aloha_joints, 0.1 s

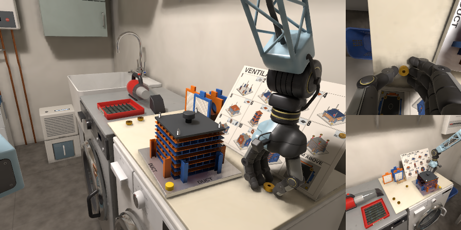R joints 55 47 28 98 -31 42 -85, 629 -402 36, 0 0 -100, 29 96 0, 26, tips 0 -25 176, 30 22 178, 0 24 179, -30 22 178. Torso joints 528. Base. Camera 92 -519 402, 71 60 -36, 65 -76 3
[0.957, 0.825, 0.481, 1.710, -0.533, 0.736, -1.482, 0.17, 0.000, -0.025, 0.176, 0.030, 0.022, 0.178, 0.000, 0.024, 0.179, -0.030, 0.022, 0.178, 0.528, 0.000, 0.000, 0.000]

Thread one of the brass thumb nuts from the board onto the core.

[0.956, 0.827, 0.479, 1.709, -0.534, 0.734, -1.481, 0.05, 0.000, -0.020, 0.176, 0.030, 0.017, 0.178, 0.000, 0.019, 0.178, -0.030, 0.018, 0.179, 0.528, 0.000, 0.000, 0.000]
